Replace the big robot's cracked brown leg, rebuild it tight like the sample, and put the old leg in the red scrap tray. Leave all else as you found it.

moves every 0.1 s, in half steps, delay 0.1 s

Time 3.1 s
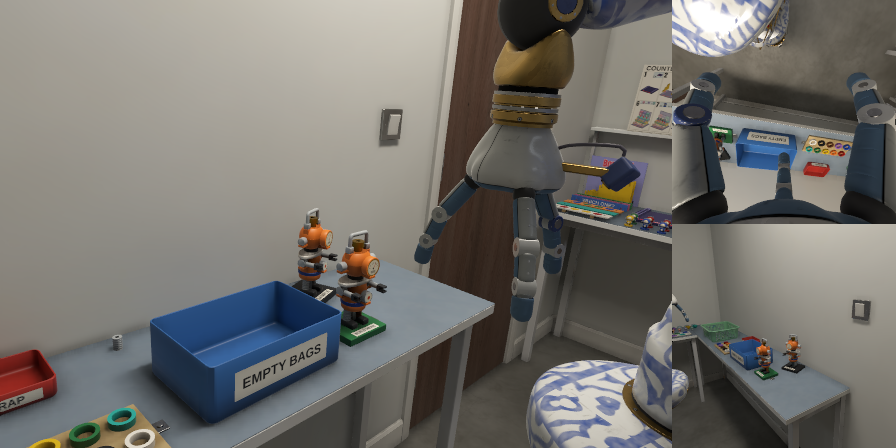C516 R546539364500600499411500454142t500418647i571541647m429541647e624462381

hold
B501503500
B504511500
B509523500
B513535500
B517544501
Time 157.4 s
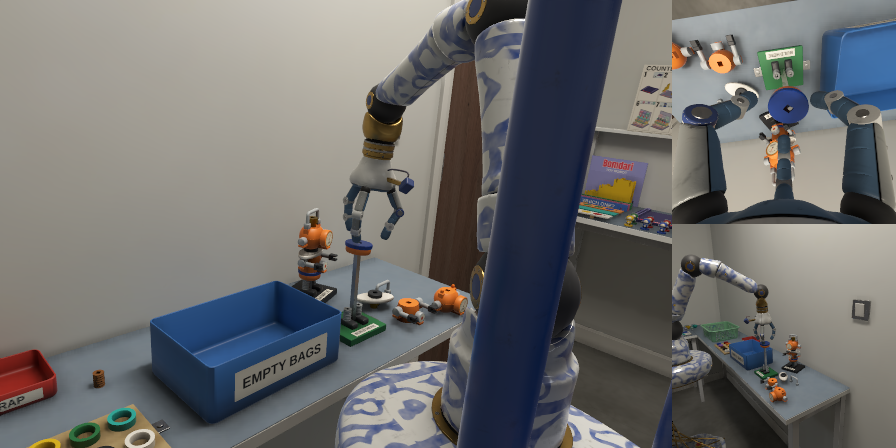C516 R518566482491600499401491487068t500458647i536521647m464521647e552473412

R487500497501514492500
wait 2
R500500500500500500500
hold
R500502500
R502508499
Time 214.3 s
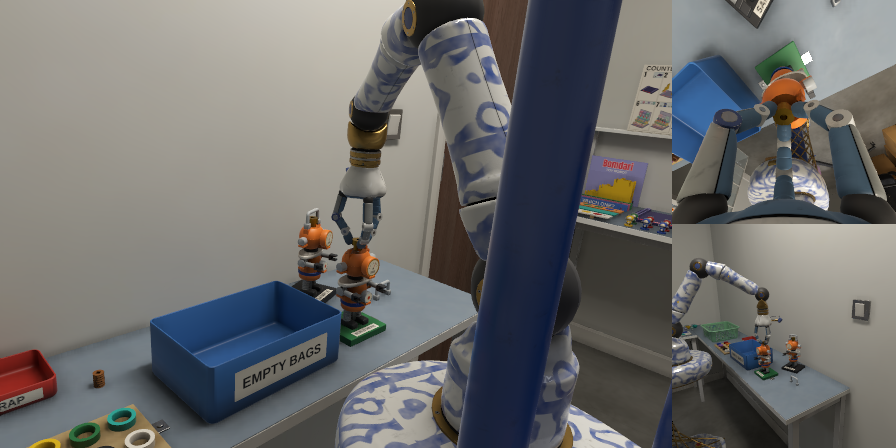C516 R516570481499600500593501463019t500482647i515509646m486509646e532474408

R500498500502608499500
R500498500500568500500
R500498500500526500500
hold
hold
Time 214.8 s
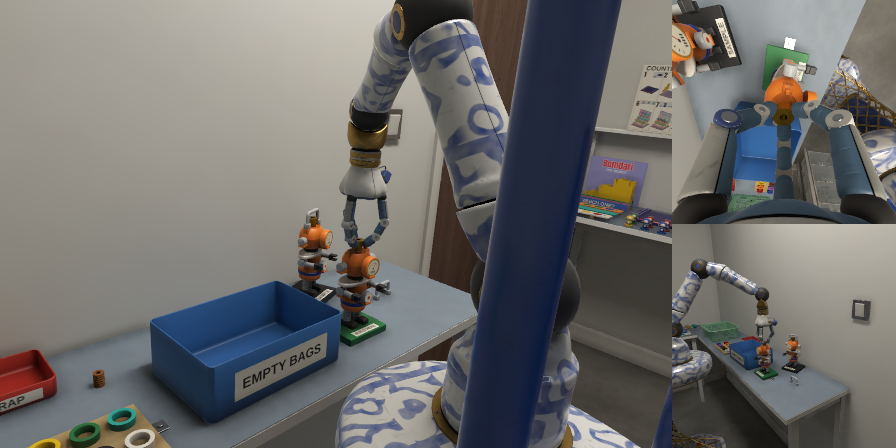C516 R516570481499600500545500411019t500482647i515509646m485508647e529475407

R501498502500500500500
hold
Rt500507497i494495496m506494496
Rt500499500i500499500m501500500
Ri501500500m499500500
Rt500498500i501500500m499500500
R500500500500476500500t500498500i502501500m498500500
R500500500500432500500t500497500i502501500m498501500
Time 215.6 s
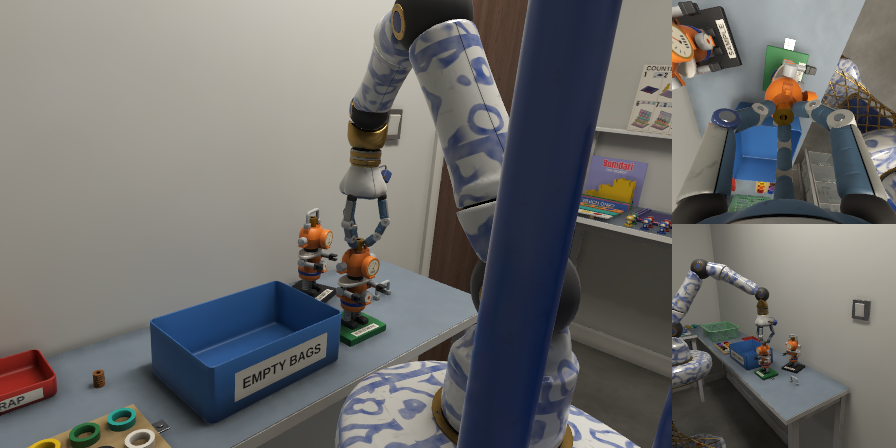C516 R516570481499600500546500411023t500480648i516511647m484510647e529475407

R500500500500398500500t500494499i507503499m494503499
R500500500500386500500i506502500
R499500498500384500500t500497499i503501500
R502500499500384500500m498501500
R502500499500384500500
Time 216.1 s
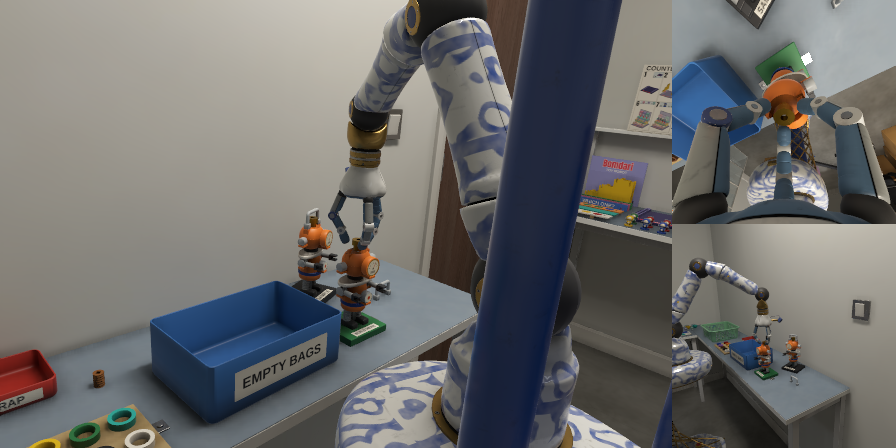C516 R516570481499600500599501483035t500474647i522513646m478513646e533474408

R500500500500386500500
R500500500500386500500
R500500500500386500500
R500500500500384500500
R500498500499384498500
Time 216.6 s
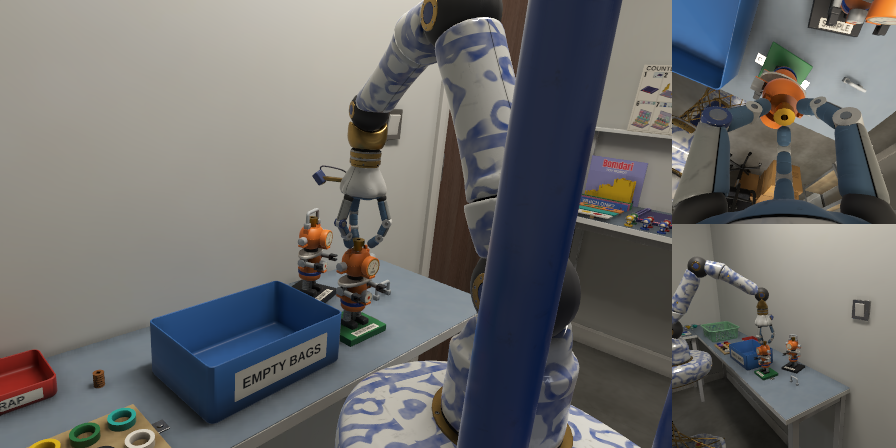C516 R516570481499600500564500577035t500474646i522513646m478513646e538473410

R500498500499386498500
R500500500500386500500
R500500500500384500500
R500500500500384500500
R501500502500386500500
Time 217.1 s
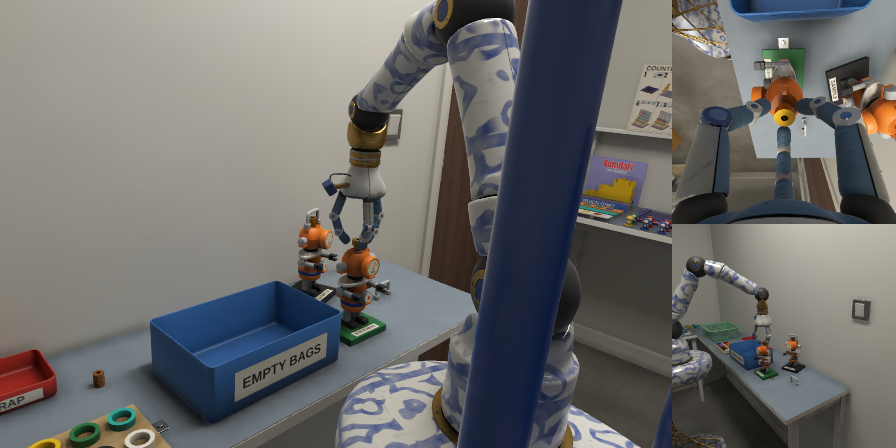C516 R516570481500600501466499594035t500474646i522513646m478513646e542473411

R501500502500386500500
R500500500499384498500
R500500500499384498500
R500500500500386500500
R502500499500386500500
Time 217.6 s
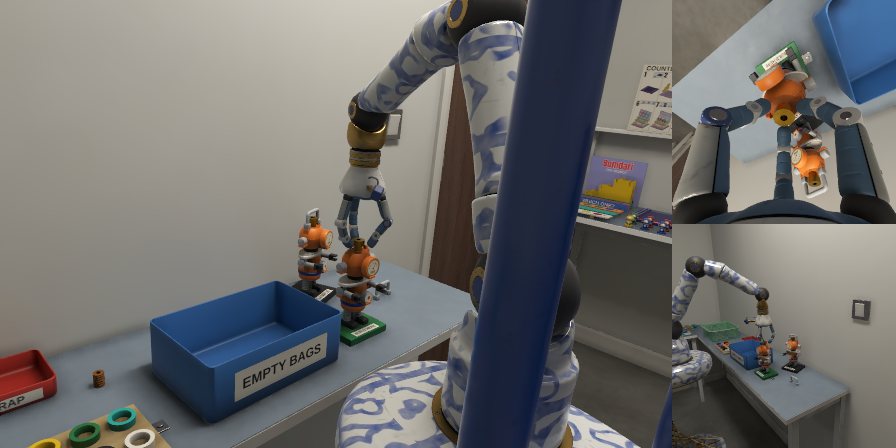C516 R516570481500600500402499518035t500474646i522513646m478513646e547474413

R502500499500386500500t500505500i496498500m504498500
R500500500499384498500
R500500500499384498500i496498500m504498500
R500500500500386500500t500505500i496497500m504498500
R500500500500386500500i496497500m504498500
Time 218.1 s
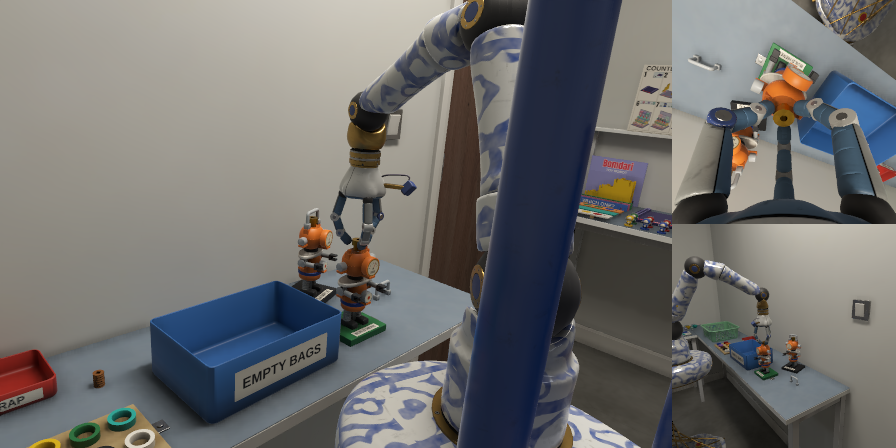C516 R516570481500600500427500432027t500479646i518511646m481511646e551474415

R500500500500384500500t500505500i496497500m504498500
R500500500500410500500t500501500i499499500m501499500
R500498500500454500500t500505497i493496496m505497497
R499500498500512500500t500509495i488493493m511494494
R499500498500568500500t500513494i485491492m515492492
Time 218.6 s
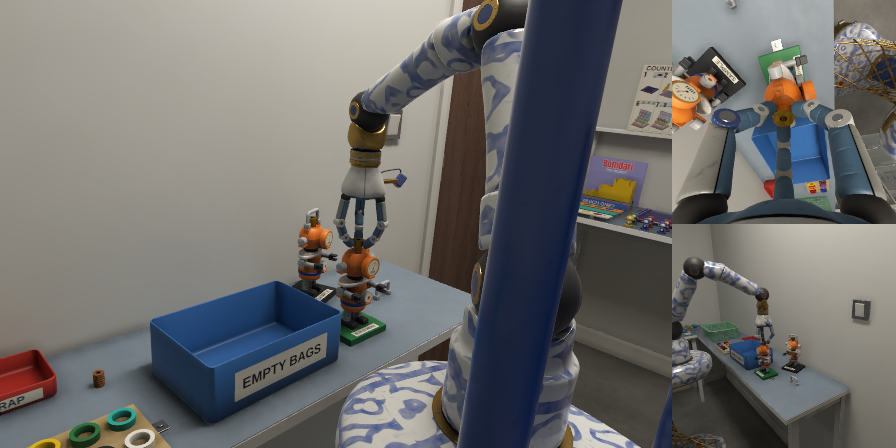C516 R516570481500600500500500400021t500482647i515509646m483509647e556475417

R500498500500604500500
R500498500501616502500t500511495i486494493
R500498500501616502500
R500498500500614500500i485494492
R500498500500616500500
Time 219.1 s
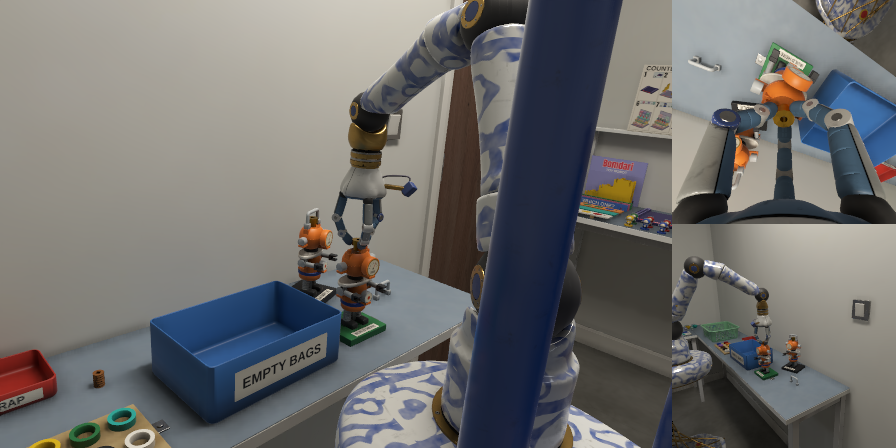C516 R516570481499600500420499441019t500483646i515507646m485510646e551474415

R500498500500616500500
R500498500500616500500
R500498500500616500500
R500498500500616500500i485494492m513490493
R501498502500616500500
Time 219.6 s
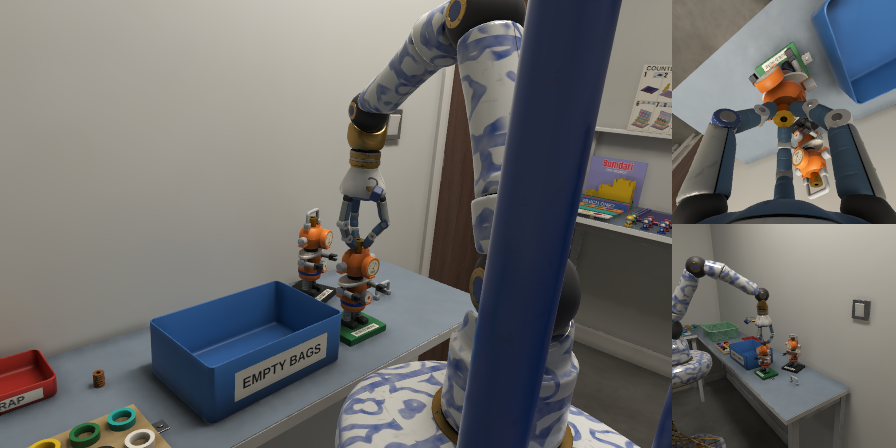C516 R516570481499600500408499540019t500483646i515508646m485510646e546474413

R501498502500616500500
R501498502500614500500
R501498502500614500500
R503498500500616500500
R503498500500616500500
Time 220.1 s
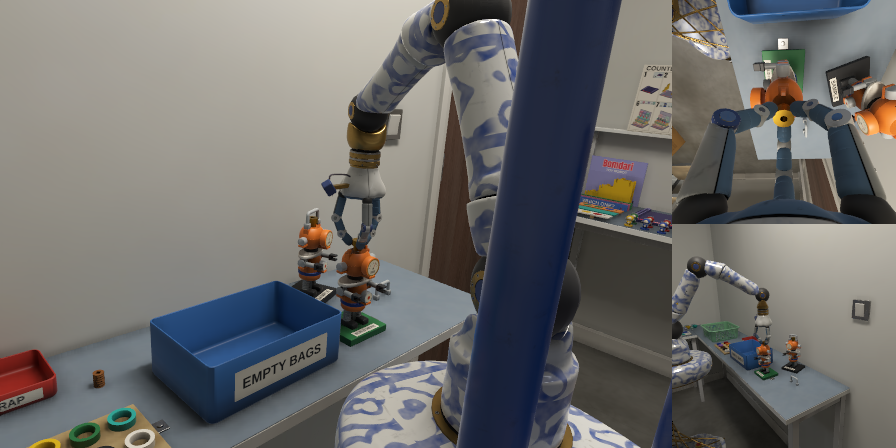C516 R515570481499600500488500599019t500483646i515508646m485509646e541474412

R503498500502616499500
R503496500502616499500i484495492m512491492
R502496499500616500500e491500495
R502498499500616500500
R503498497500616500500
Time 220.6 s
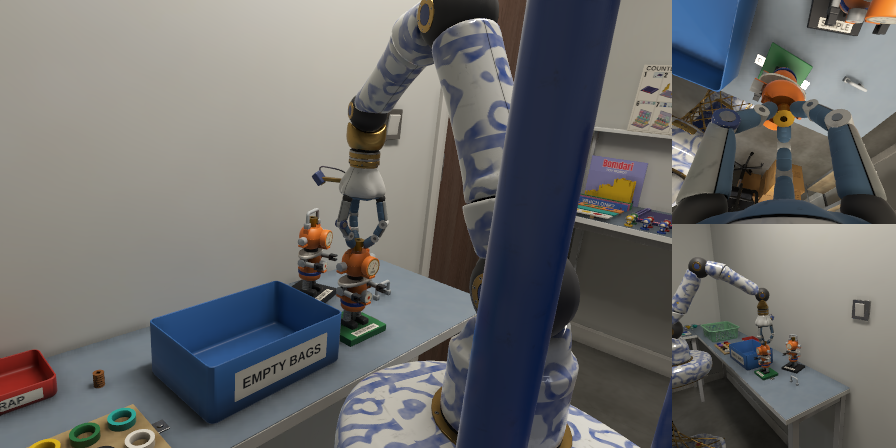C516 R515571481499600500580501560019t500483646i515508646m484509646e537474410

R502496499500616500500
R502496499500614500500
R502496499500614500500
R500496497500616500500
R500496497500616500500
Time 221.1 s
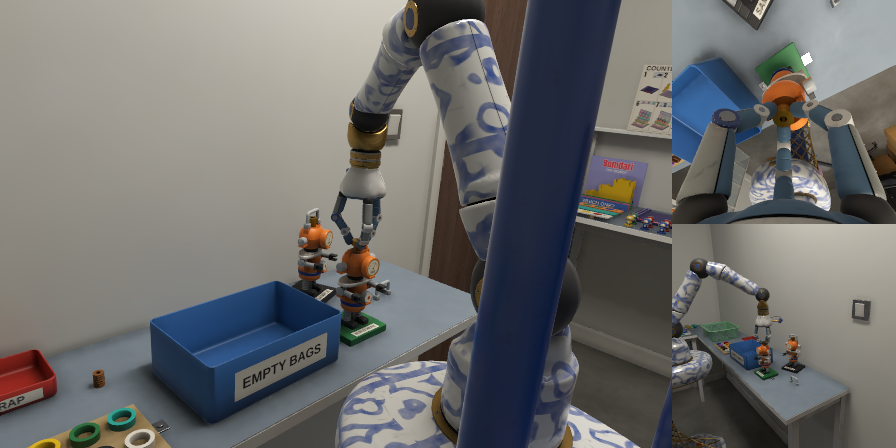C516 R516571481499600500592501461019t500483646i514508646m484509646e533474409

R500496497500616500500
R500496497500590500500
R499496498500546500500
R499496498
hold
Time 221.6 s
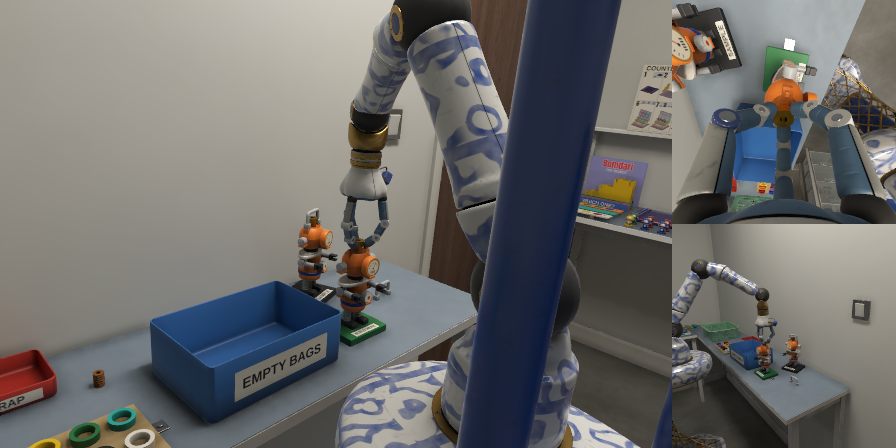C516 R516571481499600500543500410019t500483646i514508646m484509646e528475407

hold
R499496498500500500500t500506498i492497497m507495497
Rt500501500i499500500m501500500
Rt500499500i501500500m499500500
R499498498500492500500t500499499i501501499m499501499
R499498498500454500500t500498499i501501499m498501499
R500498500500410500500t500498500i501501500m497501500
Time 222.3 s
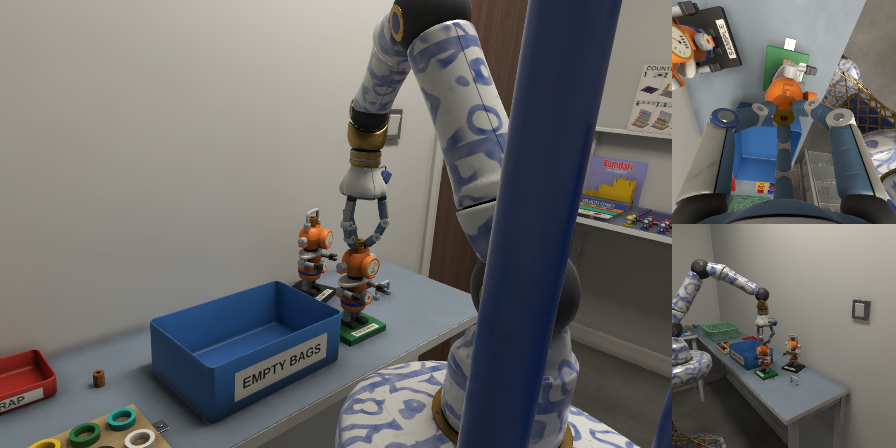C516 R515570481499600500548501412023t500481646i517509647m483510646e528475407

R502500499500388500500t500494500i505503500m496502501
R502500499500386500500t500495500i505503500m497502501
R500500500500386500500
R500500500500384500500t500499500
R500500500500384500500m499501500
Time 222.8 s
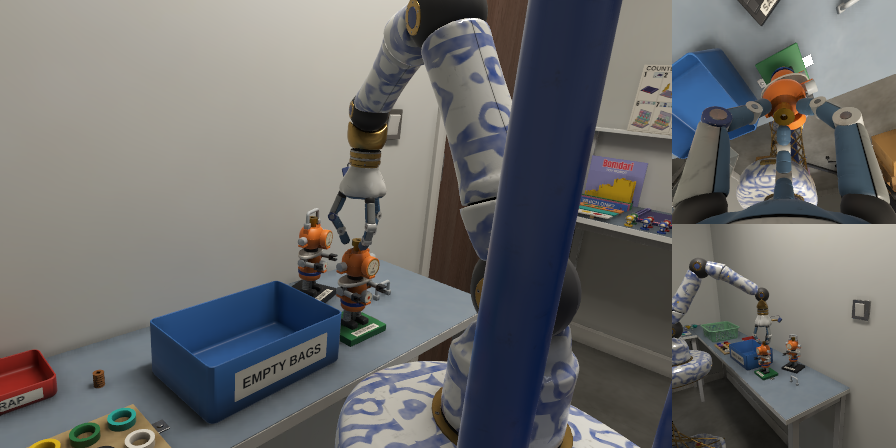C516 R516570481499600500598501482033t500475646i522512646m479512647e533474409

R500498500500386500500
R500498500500386500500
R500500500500384500500
R500500500500384500500
R500500500500384500500
